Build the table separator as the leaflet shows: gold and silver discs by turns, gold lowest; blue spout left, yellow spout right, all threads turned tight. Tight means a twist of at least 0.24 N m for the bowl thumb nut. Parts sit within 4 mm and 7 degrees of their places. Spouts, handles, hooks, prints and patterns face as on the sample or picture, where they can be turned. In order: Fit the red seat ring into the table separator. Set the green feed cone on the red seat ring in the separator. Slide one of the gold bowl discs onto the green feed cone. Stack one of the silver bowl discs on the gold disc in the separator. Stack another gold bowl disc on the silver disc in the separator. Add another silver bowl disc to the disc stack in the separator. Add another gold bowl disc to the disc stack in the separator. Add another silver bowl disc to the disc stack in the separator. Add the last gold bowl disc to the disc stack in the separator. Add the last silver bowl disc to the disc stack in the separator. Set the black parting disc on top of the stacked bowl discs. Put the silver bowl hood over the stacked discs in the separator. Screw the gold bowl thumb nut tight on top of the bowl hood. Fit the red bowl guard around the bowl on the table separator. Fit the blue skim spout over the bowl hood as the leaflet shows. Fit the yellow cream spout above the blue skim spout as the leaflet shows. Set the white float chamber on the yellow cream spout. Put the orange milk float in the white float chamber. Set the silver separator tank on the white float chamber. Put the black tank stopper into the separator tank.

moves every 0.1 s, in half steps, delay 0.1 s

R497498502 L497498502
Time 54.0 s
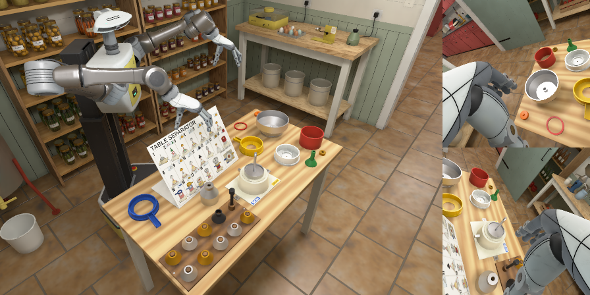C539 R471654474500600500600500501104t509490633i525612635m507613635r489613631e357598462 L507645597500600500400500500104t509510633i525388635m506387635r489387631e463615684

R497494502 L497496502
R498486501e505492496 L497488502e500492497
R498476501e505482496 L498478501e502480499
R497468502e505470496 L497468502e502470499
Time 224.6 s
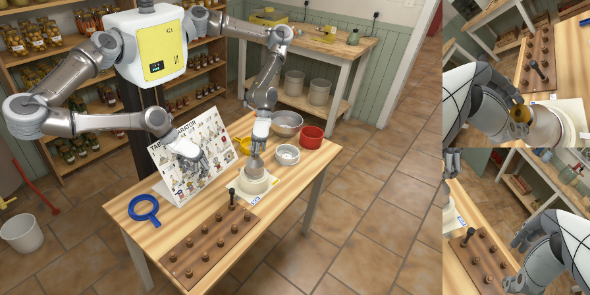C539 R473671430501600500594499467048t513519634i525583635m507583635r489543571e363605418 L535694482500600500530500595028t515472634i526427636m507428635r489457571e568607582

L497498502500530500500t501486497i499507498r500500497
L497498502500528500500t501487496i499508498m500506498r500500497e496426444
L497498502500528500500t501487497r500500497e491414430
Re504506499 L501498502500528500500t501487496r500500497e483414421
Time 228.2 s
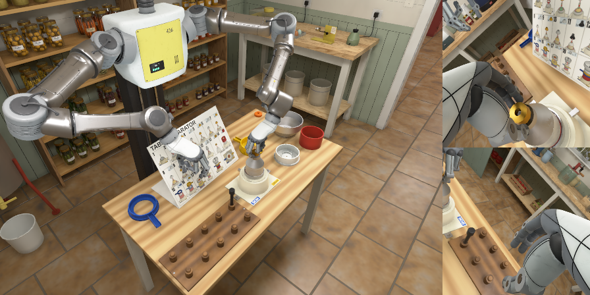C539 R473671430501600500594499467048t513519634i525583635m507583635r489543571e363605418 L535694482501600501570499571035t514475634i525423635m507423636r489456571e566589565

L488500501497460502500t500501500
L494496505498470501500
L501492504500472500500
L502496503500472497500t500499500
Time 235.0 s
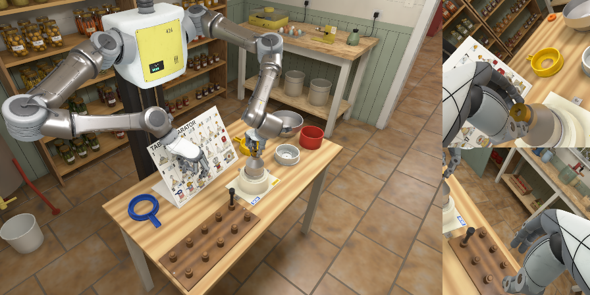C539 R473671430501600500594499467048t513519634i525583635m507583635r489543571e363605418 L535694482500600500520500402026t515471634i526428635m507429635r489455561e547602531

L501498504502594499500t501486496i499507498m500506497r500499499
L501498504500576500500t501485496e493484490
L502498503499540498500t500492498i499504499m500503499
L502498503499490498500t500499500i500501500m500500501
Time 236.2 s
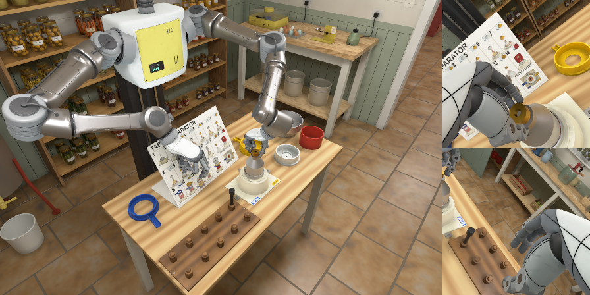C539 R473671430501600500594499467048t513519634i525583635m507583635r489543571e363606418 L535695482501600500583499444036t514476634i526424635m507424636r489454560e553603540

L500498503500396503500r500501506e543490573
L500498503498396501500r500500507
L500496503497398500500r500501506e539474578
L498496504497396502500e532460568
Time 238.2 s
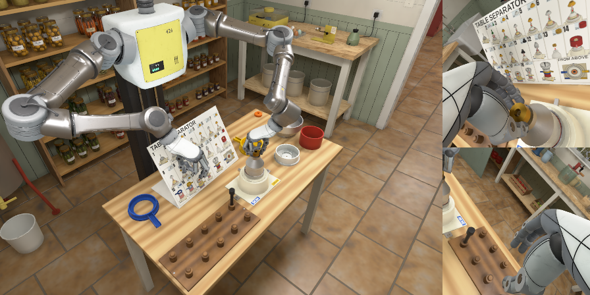C539 R473671430501600500594499467048t513519634i525583635m507583635r489543571e363605418 L535695482500600500598500482026t515471634i526429635m507429635r489456565e559604551

L500498503502602499500t500489497r500499497e448512414
L500496503502602499500t500489498r500499497
L500496503502602499500t500489498e450490427
L500498503502602499500t499489498r500499498
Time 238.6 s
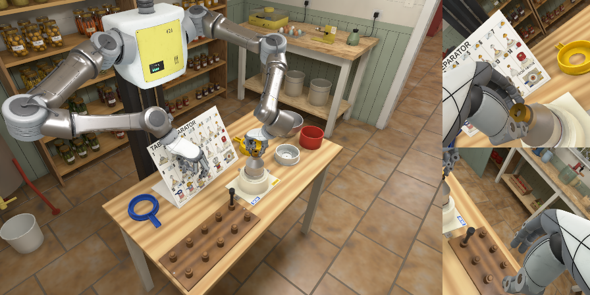C539 R473671430501600500594499467048t513519634i525583635m507583635r489543571e363605418 L535695482499600500559500419026t515472634i526429635m507429635r489454561e550604536

L500498503500602497500t499488497r500499499e466488456
L500496503500602497500t499488497
L500496503502596499500t499488497e483484480
L500496503500580500500t499488497
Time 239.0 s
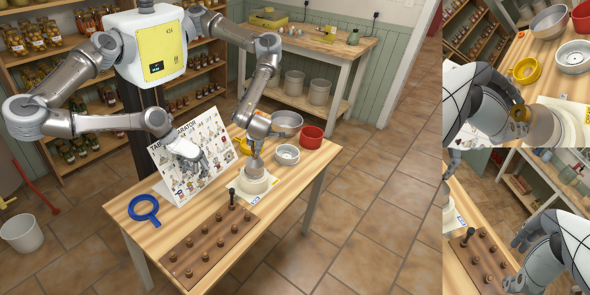C539 R473671430501600500594499467048t513519634i525583635m507583635r489543571e363605418 L535695482500600500487500401026t515472634i526429635m507429635r489454560e546601530

L500498503500560500500t499488497
L500496503499530498500t499488497
L500496503499508498500t499491498i499505499m500506498
Lt498492498
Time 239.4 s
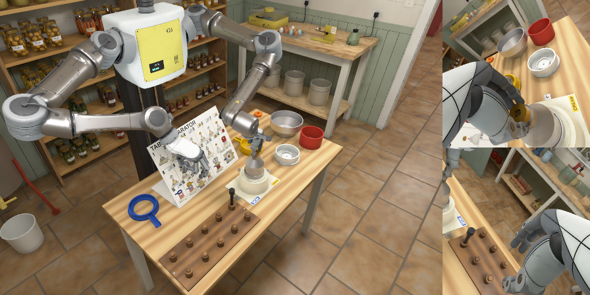C539 R473671430501600500594499467048t513519634i525583635m507583635r489543571e363605418 L535695482500600500461500408027t515472634i526429635m507429635r489454560e546600530

Lt498492498
L500498503500492500500t499495499i500503499m500504498
L500498503500468500500t500499500i500501500m500501500e494504495
L500496503500440500500t500501500i500499500m500499500
L501498502500416500500
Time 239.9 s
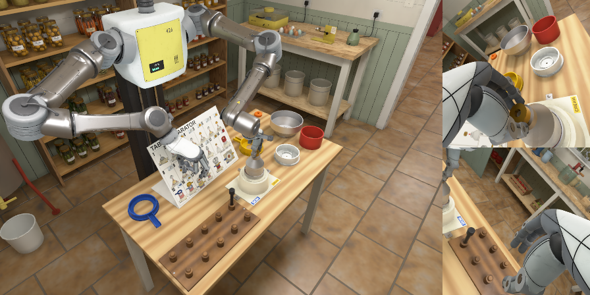C539 R473671430501600500594499467048t513519634i525583635m507583635r489543571e363605418 L535695482500600500476500403028t515473634i526429636m507428636r489454560e545600530

L500498503500400500500t500501500i500499500m500499500e506524508
L500500503500392500500t500501500i500499500
L500498503498392501500t499503500i500496500m500497500e526516533
L501498504498392501500m500497499
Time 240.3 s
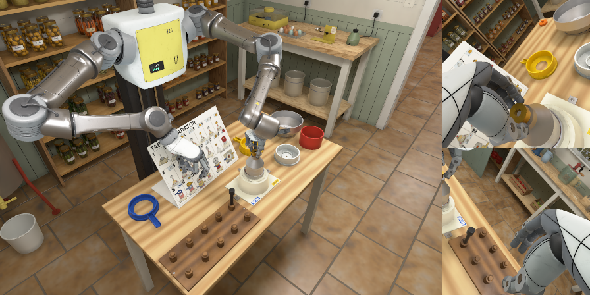C539 R473671430501600500594499467048t513519634i525583635m507583635r489543571e363606418 L535695482501600500549500413032t515474634i526426636m507426636r489454560e549604535

L501498504498392501500e542500561
L501498504498392501500m500498500r500502505
L501498504498392501500t500499500m500499500e545488576
L501498504497392502500r500501506
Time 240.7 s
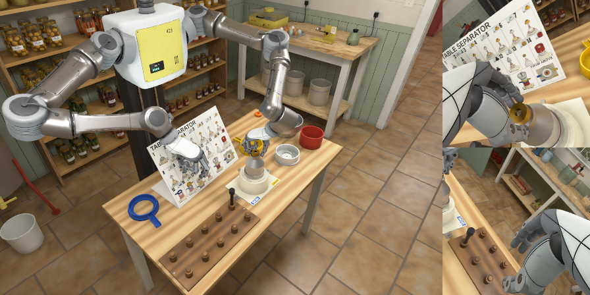C539 R473671430501600500594499467048t513519634i525583635m507583635r489543571e363605418 L535695482501600501597499476037t514476634i526424636m507423635r489455563e559602550

L499498506497392502500r500501506e539468581
L499500506497392500500r500501506
Re506502498 L498498504497398500500t501497500i500503500m500502500e514424529
L495498504496416501500t501494500i500506500m500505500
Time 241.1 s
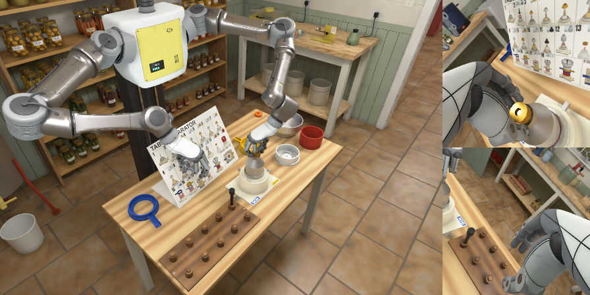C539 R473671430501600500594499467048t513519634i525583635m507583635r489543571e363605418 L535695482501600502584498554036t514475634i526424636m507423635r489456570e565590562

L495498504496444501500
L495498504498494501500t501495500i499501500m500505500e500500500
L498498504500542500500t500500499m500505500e524588547
L503498508500580500500t501493498i499503499m500501499e515618534
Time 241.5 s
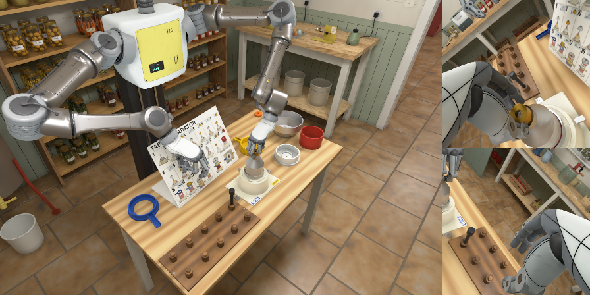C539 R473672429501600500594499467048t513519634i525583635m507583635r489543571e363605418 L534695482500600501568499573030t514474635i526428636m507429635r489456571e565587562

L504498505498600501500t501488497i500507499m500502499r500500498e492602486
L498500504500608503500t501485497i499510498m499506497r500500497
L495498504500610500500t501487497i499511497m499508497r500500497e461548419
L496498505500610500500t501487497r500500497
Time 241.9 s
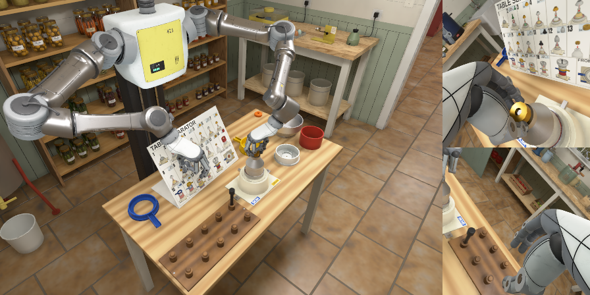C539 R473671430501600500594499467048t513519634i525583635m507583635r489543571e363605418 L535695482500600500600500508027t515471634i526427636m506428635r489456569e561603554

L499498506502608499500t501487497r500500497e448522407
L499498506502608499500t501486497m501505498r500500497e444510409
L501498504500610497500t501486497r500499497
L501498504500608497500t501485496r500499497e452492434
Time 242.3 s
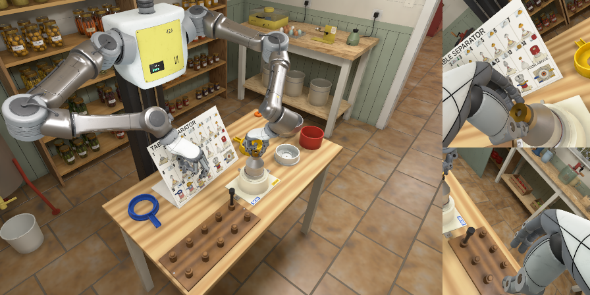C539 R473671429501600500594499467048t513519634i525583635m507583635r489543571e363605418 L535695482499600499574500433026t515472634i526429635m506430635r489456565e551605538

L501498504500608497500t501485496m500505498r500499497e458482442
L502498503500608497500t501486496r500499497
L502498503502604499500t500486497e480486475
L502498503502588499500t500486497r500499498
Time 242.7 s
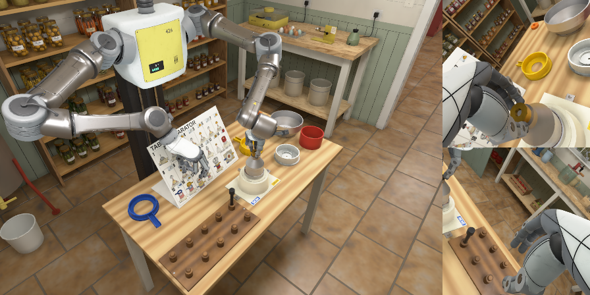C539 R473671430501600500594499467048t513519634i525583635m507583635r489543571e363605418 L535695482499600500502500400026t515471634i526429635m507429635r489455561e546601530

L502498503499564498500t500489498i499507499m500504499r500499499
L502498503499512498500t500496499i500502499m500501499r500500501
L502498503500458500500t500500499i500499500m500499500e495508496
L501498502500418500500r500501501
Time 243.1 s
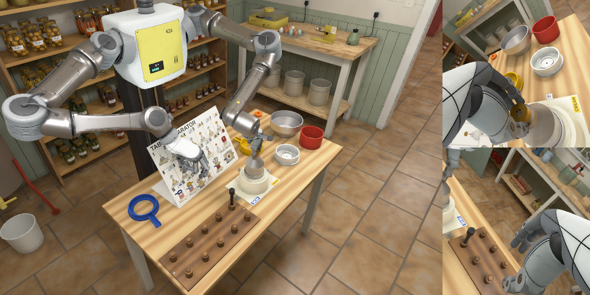C539 R473671430501600500594499467048t513519634i525583635m507583635r489543571e363605418 L535695482500600500473500404028t515472634i526429635m507429635r489454561e545600529

L500498503500398500500t500501500i500498500m500499500
L498500504500392500500e515520524
L498498504498390501500t499503500i500497500m500498500
L500498503498390501500i500497500m500497500e533506545
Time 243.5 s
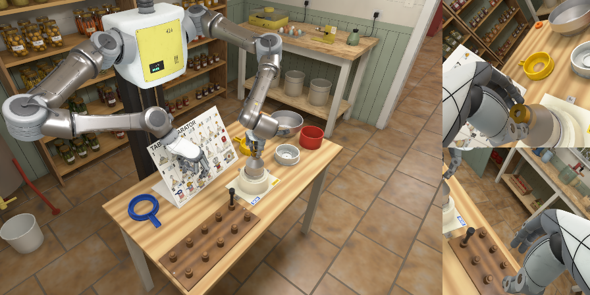C539 R473671430501600500594499467048t513519634i525583635m507583635r489543571e363605418 L535695482501600500545500410031t515474634i526427635m507427635r489455561e549604535

L500498503498390501500
L500498503498390501500i500498500r500501504e545496569
L499498506500390503500r500501506
L500496503498390504500i499499500r500501506e545486583
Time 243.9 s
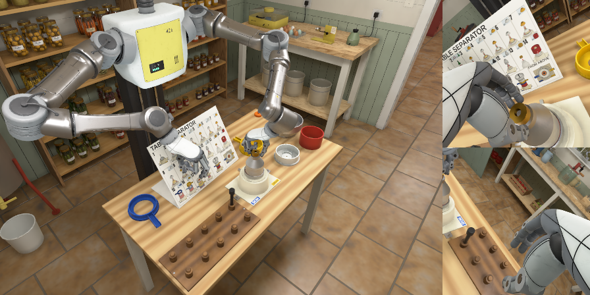C539 R473671430501600500594499467048t513519634i525583635m507583635r489543571e363605418 L535695482502600501596499471036t514476634i526423635m507424635r489456563e558602549

L500498503497390502500r500501506e539470578
L500498503498390501500
Re506500498 L498496501497392500500t500499500i500502500m500501500r500500503e518428539
L496496501496408501500t501496500i500505500m500504500e496402491
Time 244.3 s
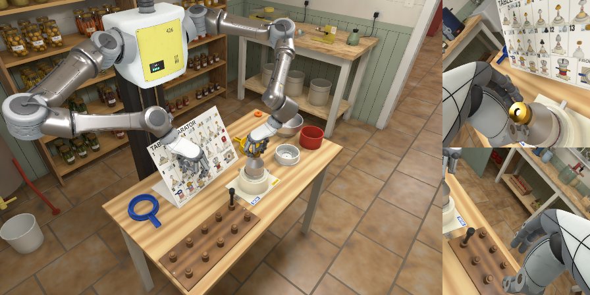C539 R473671430501600500594499467048t513519634i525583635m507583635r489543571e363605418 L535695482501600502587498550037t514476634i525423635m507424635r489457570e565590562

L494494502495434504500t501492500
L496496501497486502500t501496500i500505500m500504500e499492498
L498498501500538500500t500502500i500505500m500504500e522584548
L504498505500578500500t500498500i500501500m500499500e517618537
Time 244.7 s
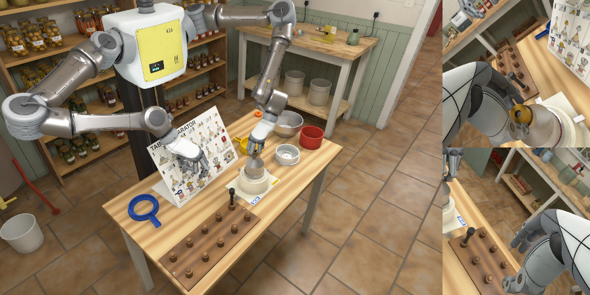C539 R473672429501600500594499467048t513519634i525583635m507583635r489543571e363605418 L534695482501600501569499573030t514474634i525429635m507428635r489456571e565586562

L505498506500600503500t501492498i500501499m500501499r500500499
L501498504500608503500t501487497i499505498m500504498r500500497e475576449
L498496501500608503500t501486497i499508498m500507498
L497496502501608502500t500489498i499509498r500500497e453530411
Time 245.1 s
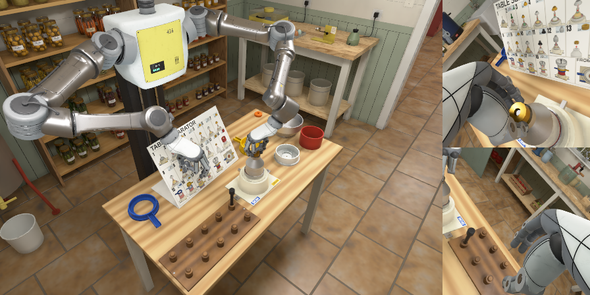C539 R474671430501600500594499467048t513519634i525583635m507583635r489543571e363605418 L535695482501600499600499508027t515470633i526427636m507427635r489456569e561603554

L498496504502610499500t500489498r500500497
L498496504502610499500t500488497r500500497e445512414
L498496504503610500500t500488497r500500497
L500496503502608499500t501488497i499507498r500499497e451494432
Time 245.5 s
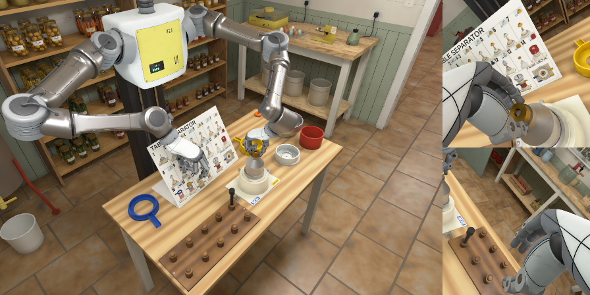C539 R473671430501600500594499467048t513519634i525583635m507583635r489543571e363605418 L535695482500600499574500433026t515471634i526428635m507428635r489456566e551605538

L500496503502608499500t501487497r500499497e457480444
L501496504502610499500t500488497r500499497
L501496504502606499500t500488497e480482475
L501496504502590499500t500488497r500499498
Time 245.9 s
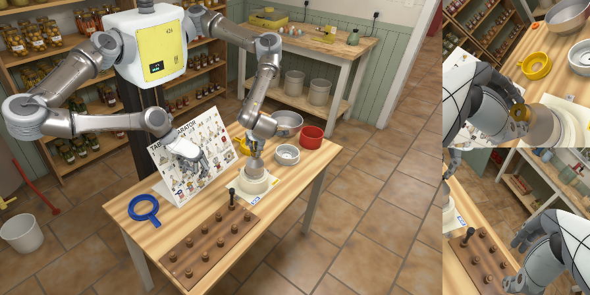C539 R473671430501600500594499467048t513519634i525583635m507583635r489543571e363605418 L535695482500600500502500400026t515471634i526428635m507428635r489455562e545601530

L501496504500568500500t500488497
L501496504500538500500t500487497r500498499
Lt500487497
Lt501487497
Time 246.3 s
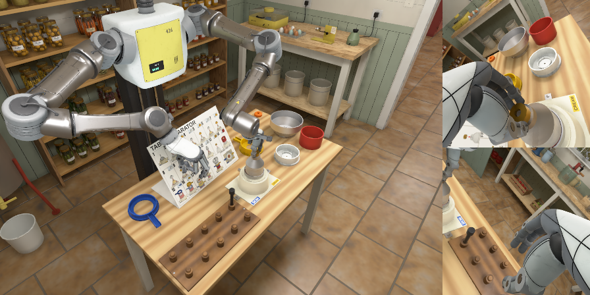C539 R473671430501600500594499467048t513519634i525583635m507583635r489543571e363605418 L535695482499600500460500408026t515471634i526429635m507429635r489454560e545599529

Lt501487497
L500496503499496498500t500490497i499504499m500504498
L500496503499474498500t500497499i500502499m500501499
L501496504500448500500t500501500i500499500m500499500
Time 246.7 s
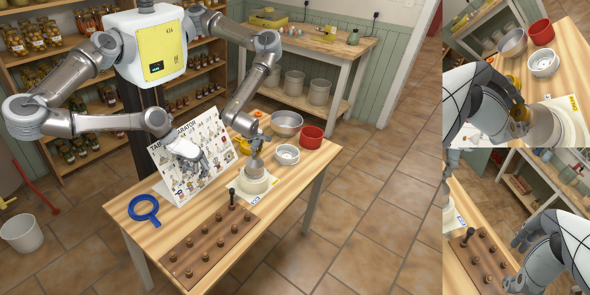C539 R473671430501600500594499467048t513519634i525583635m507583635r489543571e363605418 L535695482500600500463500407027t515471634i526428635m507428635r489453560e545600529

L501496504500424500500e498516501
L500498503500406500500t500501500i500499500m500499500
L500500503498400501500i500499500m500499500e512518516
L501500504498398501500t500502500i500497500m500498500
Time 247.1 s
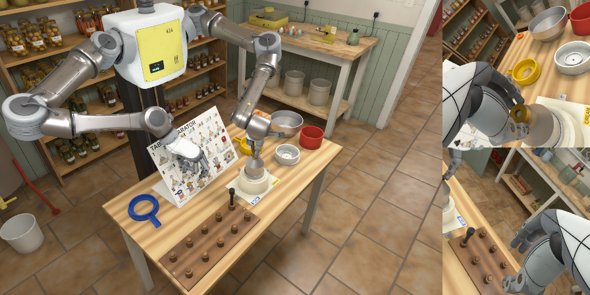C539 R473671430501600500594499467048t513519634i525583635m507583635r489543571e363605418 L535695482501600500523500403030t515473634i526427635m507426635r489453560e547603532

L500498503498398501500t500503500i500497500m500497500e527510535
L498498504500398503500t500502500
L501498504500398503500r500502503e541502560
L501498504498398501500i499499500r500503507
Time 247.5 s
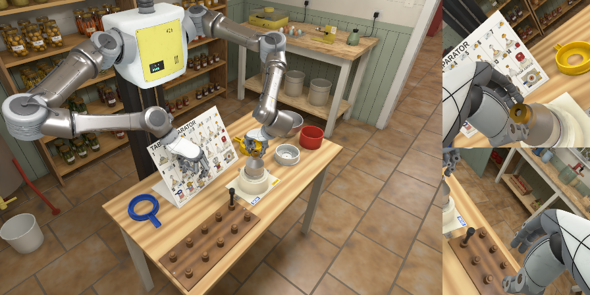C539 R473671430501600500594499467048t513519634i525583635m507583635r489543571e363605418 L535695482501600501584500446035t514475634i526424635m507424635r489453560e555603543

L498498504498398501500r500503507e543486573
L498498504498398501500r500501506
L500498503498398501500r500500504e535468576
L500498503496400501500r500500503
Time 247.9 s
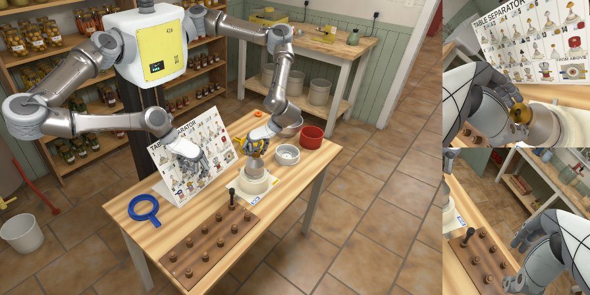C539 R473671430501600500594499467048t513519634i525583635m507583635r489543571e363605418 L535695482501600501598499519036t514475634i526423635m507423635r489456568e563597559

L498496504496412501500e514438529
L495498504498424501500r500500501
L493498500498430501500t500498500i500502500m500502500
L491498501498434501500t501496500i500504500m500505500e427374382
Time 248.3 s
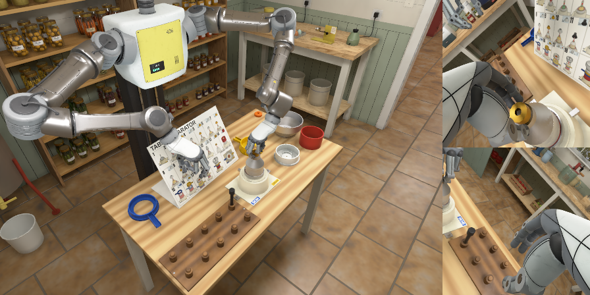C539 R473671430501600500594499467048t513519634i525583635m507583635r489543571e363605418 L535695482500600501567499574036t514475634i525423635m507423635r489456571e562578556

L498494504497450500500t501496500i500504500e422404389
L501496504499496498500t500499500i500504500m500505500
L495500504500540500500i500504500m500504500
L506500505499558498500i500502500m500501500e574628617
